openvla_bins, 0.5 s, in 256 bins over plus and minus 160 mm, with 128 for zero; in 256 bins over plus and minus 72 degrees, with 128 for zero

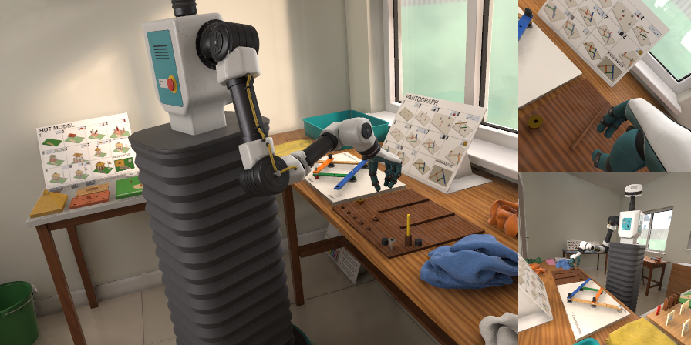R 375 38 1327, 13 93 34, 87 -27 41, 25, tips 14 27 124, 24 67 125, 6 67 125, -10 40 66, -22 39 60. Base. Camera 634, -12 -93 -34

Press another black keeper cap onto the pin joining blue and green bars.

128 128 128 128 128 128 66 128 128 128 128 128 128 128 128 128 128 128 128 128 128 128 128 128 101
